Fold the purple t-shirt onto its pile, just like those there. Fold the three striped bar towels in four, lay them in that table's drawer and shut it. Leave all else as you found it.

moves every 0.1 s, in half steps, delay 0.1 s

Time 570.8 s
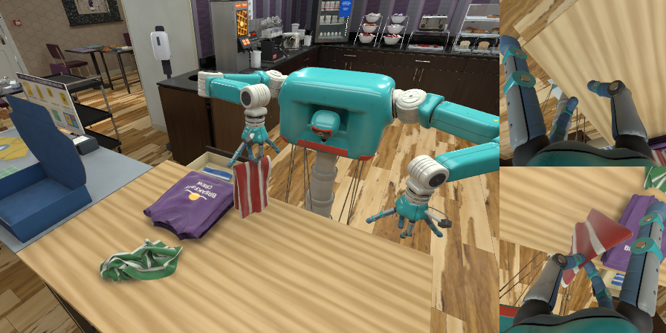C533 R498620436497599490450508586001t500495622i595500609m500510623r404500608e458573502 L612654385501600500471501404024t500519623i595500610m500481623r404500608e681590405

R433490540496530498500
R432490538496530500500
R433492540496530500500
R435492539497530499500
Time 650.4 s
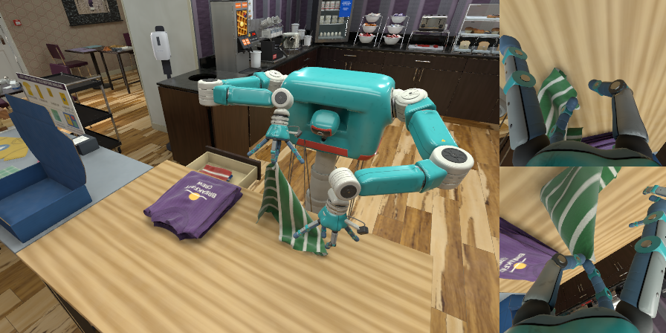C533 R520626443486589456473454415000t500496621i596500608m500509622r405500610e462580496 L557664383490599495502495400027t500521623i595500610m500480623r404500608e633605397

R520460472498490504500 L511496472495508503500
R520460472498490504500 L510496473495506503500
R520462472499490503500 L507496477496506500500
R520462472498492501500 L506498478496508500500
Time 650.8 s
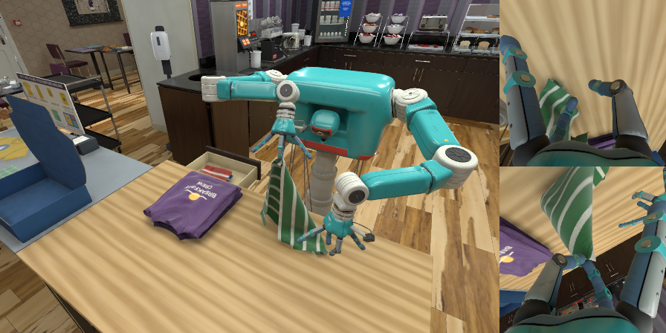C533 R524618436487588454481453414000t500496621i596500608m500509622r405500610e466575492 L558664377488599493496492400027t500521623i595500610m500480623r404500608e635604397

R522462471498492501500 L504498479495508503500
R522462471498490504500 L503498482495506503500
R521464469498490504500 L502498485496506500500
R519464470499490503500 L502498485496506500500
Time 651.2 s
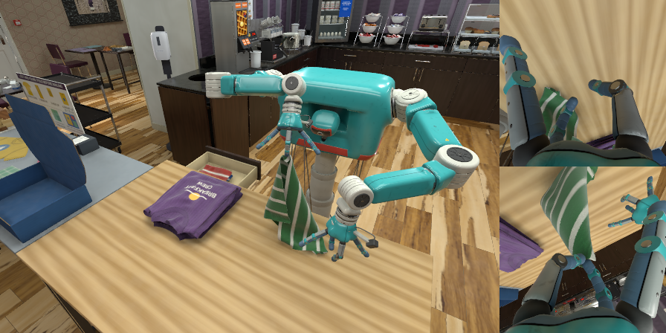C533 R529610429489587452487451414000t500496621i596500608m500509622r405500610e471571488 L559664373487599490491489401027t500521623i595500610m500480623r404500608e635604397

R519464470499490503500 L501500486496506500500
R521464469498490501500 L501502486497504502500
R521464469498490501500 L500502488497506502500
R521464469499490503500 L500502488496506500500
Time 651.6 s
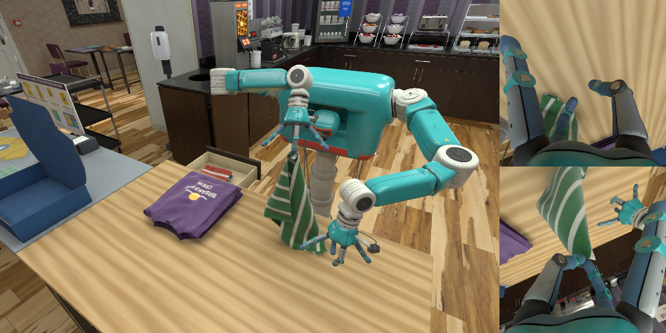C533 R533603421491587451494451413000t500496621i596500608m500509622r405500610e476567484 L559665369485598488487486402027t500521623i595500610m500480623r404500608e635604397

R521464469499490503500 L500502488496506500500
R519468470499492503500 L499502491497506502500
R517472474498492501500 L499502494497504502500
R515478482498494501500 L500502496
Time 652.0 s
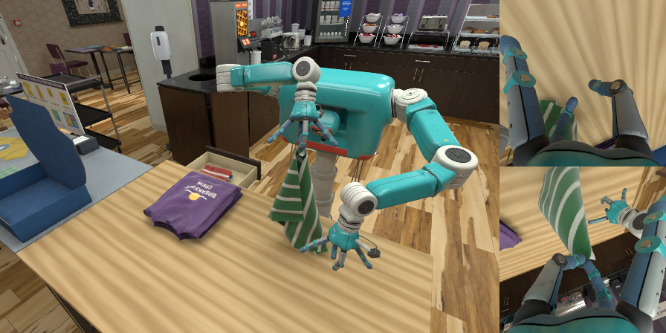C533 R537597414493587451501451413000t500496621i596500608m500509622r405500610e482564481 L558666367484598486483483403027t500521623i595500610m500480623r404500608e635605397

R511482487498496501500 L499500498497502499500
hold
L501496502
R499498503500500500500
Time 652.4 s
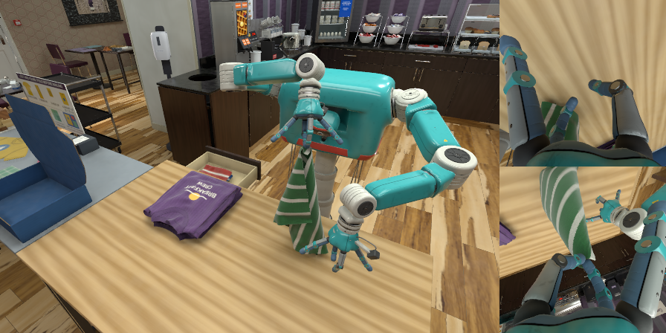C533 R538595412494586450503450413000t500496621i596500608m500509622r405500610e484563480 L558666366484598485482482403027t500521623i595500610m500480623r404500608e635605397

hold
R501496502 L501498502
hold
hold
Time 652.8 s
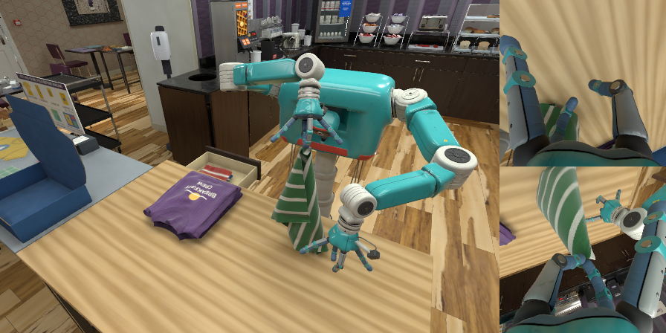C533 R538595412494587450503450413000t500496621i596500608m500509622r405500610e484563480 L558666366484598485482482403027t500521623i595500610m500480623r404500608e635605397

hold
hold
hold
hold
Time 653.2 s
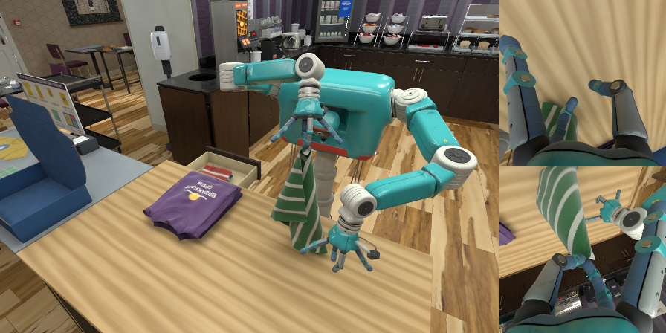C533 R538595412494587450503450413000t500496621i596500608m500509622r405500610e484563480 L558667366484598485482482403027t500521623i595500610m500480623r404500608e635605397

hold
hold
hold
hold
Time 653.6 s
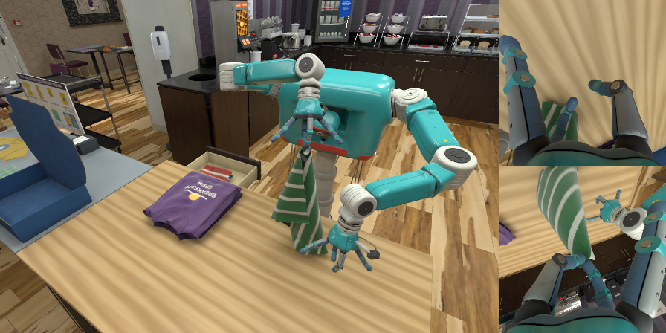C533 R538595412494587450503450413000t500496621i596500608m500509622r405500610e484563480 L558667366484598485482482403027t500521623i595500610m500480623r404500608e635605397

hold
hold
hold
hold
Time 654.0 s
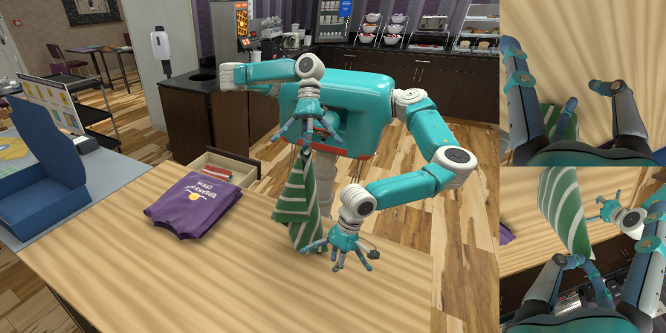C533 R538595412494587450503450413000t500496621i596500608m500509622r405500610e484563480 L558667366484598485482482403027t500521623i595500610m500480623r404500608e635605397

hold
hold
hold
hold
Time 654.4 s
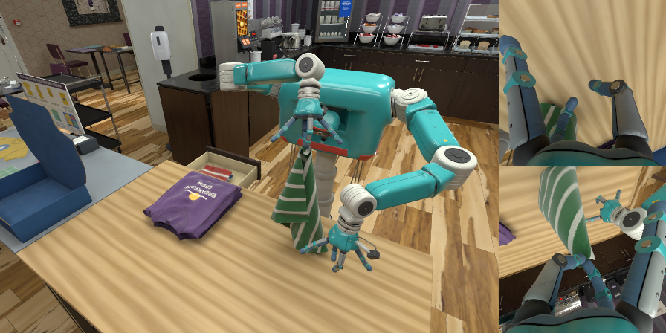C533 R538595412494587450503450413000t500496621i596500608m500509622r405500610e484563480 L558666366484598485482482403027t500521623i595500610m500480623r404500608e635605397

hold
hold
hold
hold
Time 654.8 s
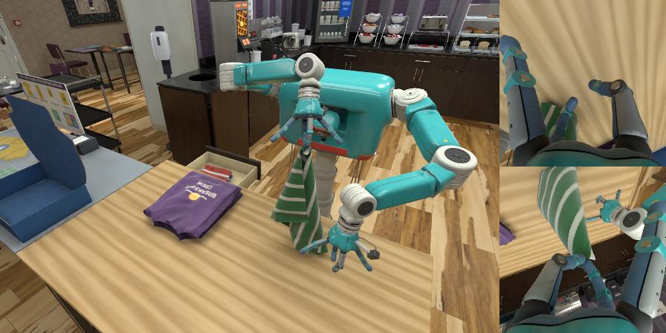C533 R538595412494587450503450413000t500496621i596500608m500509622r405500610e484563480 L558666366484598485482482403027t500521623i595500610m500480623r404500608e635605397

hold
hold
R501496502 L503496501
R495488499501504497500 L515494498499504498500
R485478495500508496500 L528494493499510494500
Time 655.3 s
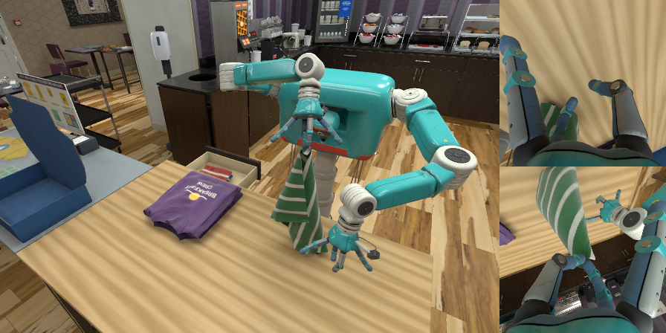C533 R538595412494587450503450413000t500496621i596500608m500509622r405500610e484563480 L559666366484598485482482403027t500521623i595500610m500480623r404500608e636605397

R478470490500512496500 L541494490498514489500
R472472489500516493500 L546492491497516488500
R467482487500518493500 L541492494498518489500
R464494486499516494500 L533492501500520493500
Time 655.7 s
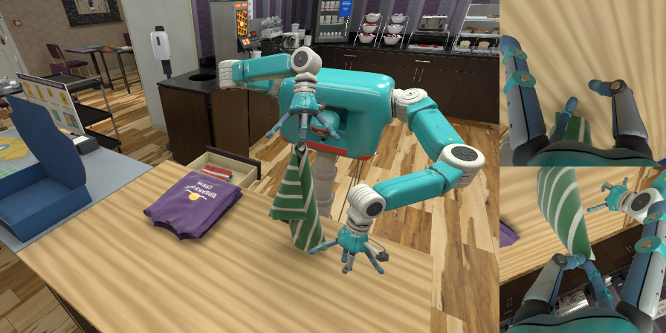C533 R533590410493587451493451413000t500496621i596500608m500509622r405500610e484562481 L566666364489598485472483406027t500521623i595500610m500480623r404500608e639603396

R461504486499516494500 L529494506501518495500
R458508483500518493500 L527494507504518495500
R458514483500518493500 L527494510504518495500
R458518483500516493500 L525494511502518496500
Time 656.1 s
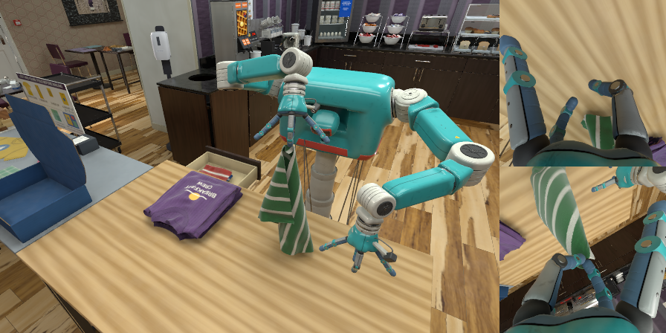C533 R523591406491587452478452415000t500496621i596500608m500509622r405500610e480564482 L574665365492599488457486411027t500521623i595500610m500480623r404500608e645601396

R458520483500516493500 L524494514502518496500
R455520483500518493500 L521494516502518496500
R455520483501518495500 L519496517501518495500
R458520483501516495500 L518496519502518496500
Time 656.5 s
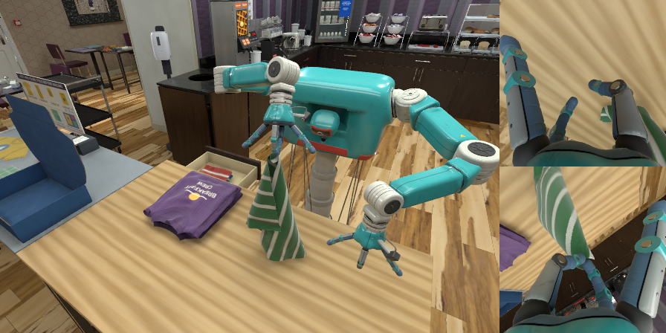C533 R514596402490588454465454419000t500496621i596500608m500509622r405500610e478567483 L578664368494599491444489418027t500521623i595500610m500480623r404500608e649600396

R459520485499516494500 L515496521504520495500
R460520487499516494500 L512498523504520495500
R461522486500516493500 L510498524503518498500
R460522484500518493500 L511498526503518498500
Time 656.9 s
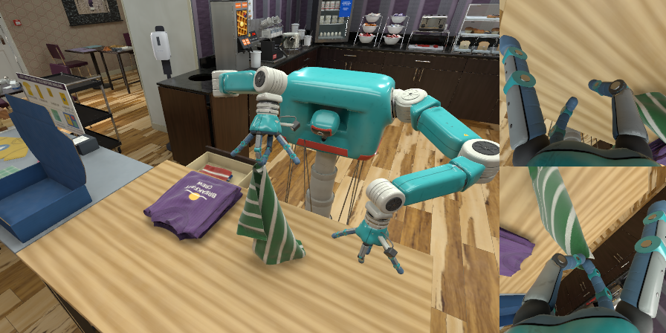C533 R504601398489589456453456424000t500496621i596500608m500509622r405500610e476571483 L581664372496600494433493426027t500521623i595500610m500480623r404500608e652600396

R463524485499516494500 L510498529503520498500
R463524485499516494500 L509500532504520495500
R461524486500516493500 L508500533504518495500
R464526486500516493500 L507500531503518498500
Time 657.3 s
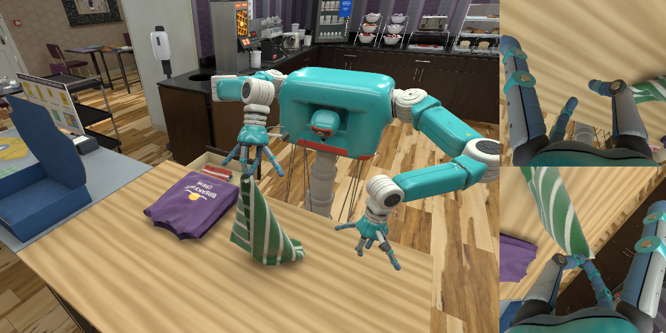C533 R496607394488589457441459431000t500496621i596500608m500509622r405500610e476574483 L583665378498600497422497437027t500521623i595500610m500480623r404500608e654599397

R464528486499518494500 L507500531503518498500
R464526486499518494500 L506500534503520498500
R464526486500514493500 L503502536503520498500
R466528485500512493500 L500504535502518499500
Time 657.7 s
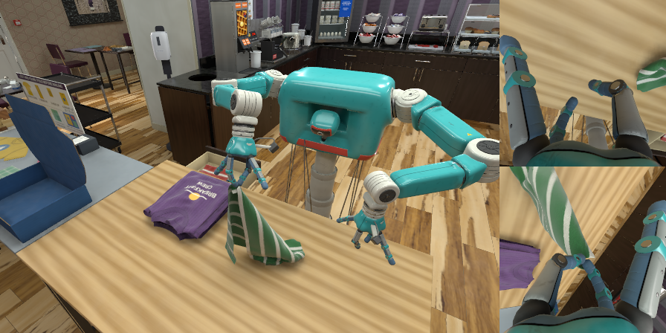C533 R487613391487590459431462439000t500496621i596500608m500509622r405500610e476578482 L584665385499600500414500449027t500521623i595500610m500480623r404500608e655600397

R468530484499514494500 L494506536500516500500
R466528485499514494500 L491508540500516500500
R470528488499512494500 L488508539500516500500
R475524489500510496500 L488508535500514500500
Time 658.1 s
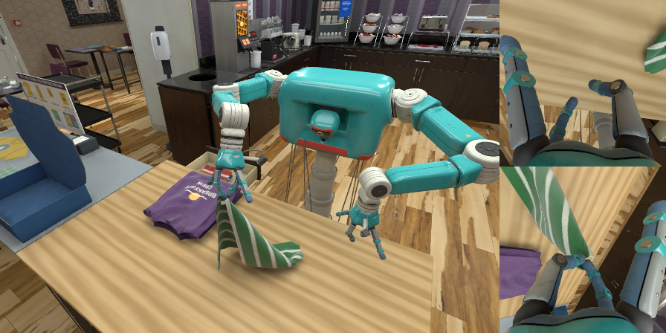C533 R480620387488591460423466446000t500496621i596500608m500509622r405500610e478582480 L583667393500600501408500460027t500521623i595500610m500480623r404500608e654601397

R481518491498508497500 L490506529500512500500
R487512494499506498500 L493502523500508500500
R495504499
hold
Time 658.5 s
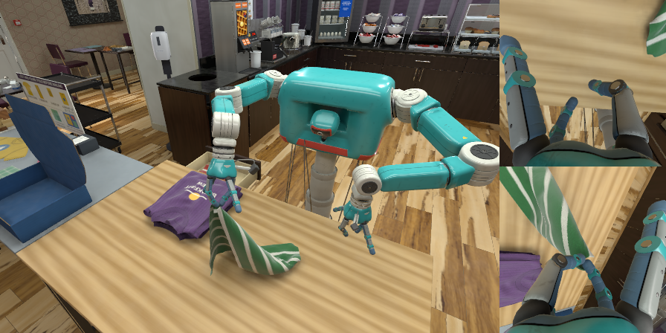C533 R476625385488591460419468450000t500496621i596500608m500509622r405500610e480584479 L581669398500600501406500467027t500521623i595500610m500480623r404500608e652602397

R501496502 L501498502
hold
hold
hold
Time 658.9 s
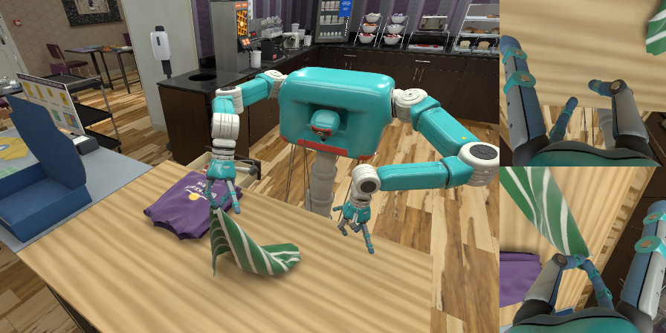C533 R476625385488591460420467450000t500496621i596500608m500509622r405500610e480584479 L581669399500600501406500467027t500521623i595500610m500480623r404500608e652602397

hold
hold
hold
hold
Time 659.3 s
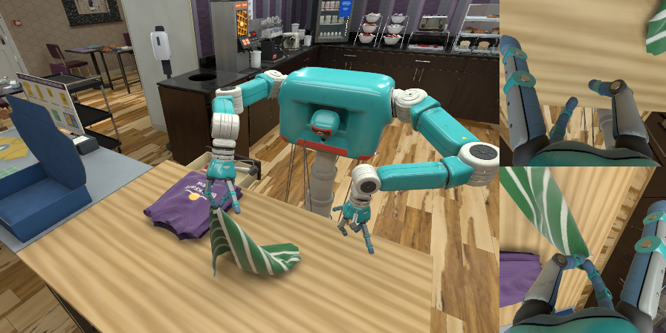C533 R476625385488591460420467450000t500496621i596500608m500509622r405500610e480584479 L581669399500600501406500467027t500521623i595500610m500480623r404500608e652602397

hold
hold
hold
hold
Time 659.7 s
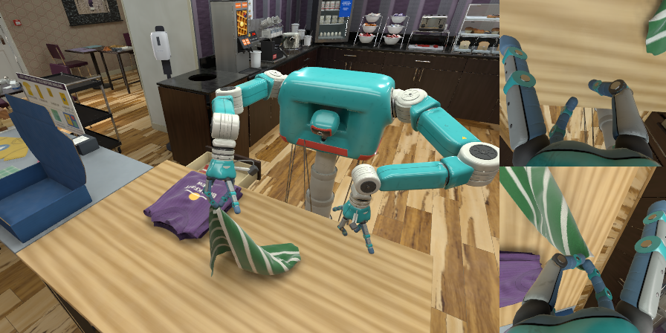C533 R476625385488591460420467450000t500496621i596500608m500509622r405500610e480584479 L581669399500600501406500467027t500521623i595500610m500480623r404500608e652602397

hold
hold
hold
hold
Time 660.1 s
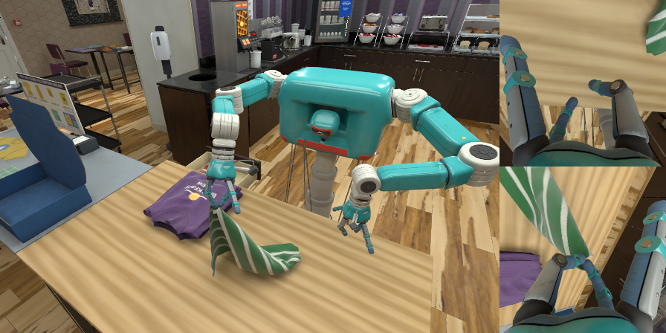C533 R476625385488591460420467450000t500496621i596500608m500509622r405500610e480584479 L581669399500600501406500467027t500521623i595500610m500480623r404500608e652602397

L486500504500498500500t500501500m500499500
L470506508498496501500
L458510511498492501500
L449512512500492500500
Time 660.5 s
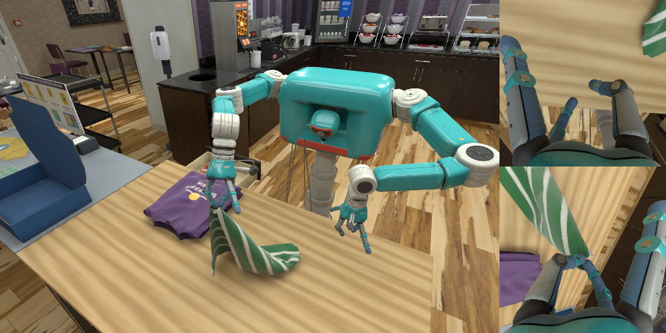C533 R476625385488591460420467450000t500496621i596500608m500509622r405500610e480584479 L576670399500600500406500465029t500521623i595500610m500479623r404500608e646604397

L445514514500492500500
L445516514500490500500e442512504
L447518513500490500500
L446516511498490501500
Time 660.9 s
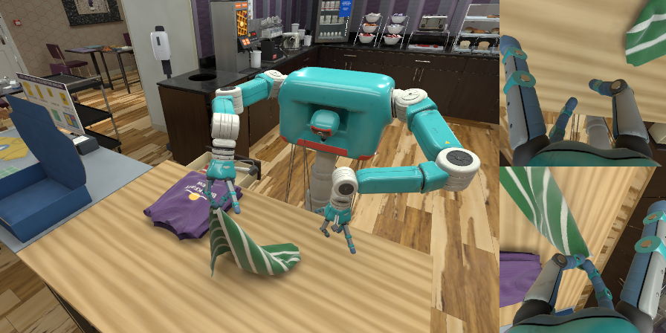C533 R476625385488591460420467450000t500496621i596500608m500509622r405500610e480584479 L564674402500600501409500458029t500522623i595500610m500479623r404500608e634608398

R501496502 L447518513498490501500
L446520511498490501500
L445520509500490500500
L443518510500490500500
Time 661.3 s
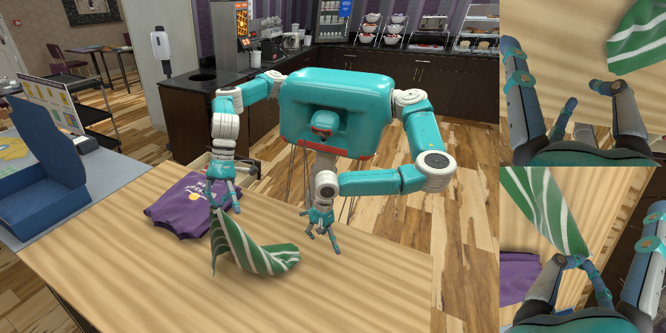C533 R476625385488591460420467450000t500496621i596500608m500509622r405500610e480584479 L552679404500600500413500452029t500522623i595500610m500479623r404500608e621611401

L442520511498490501500
L443522510498490501500
L449526507500490500500
L457528507500490500500
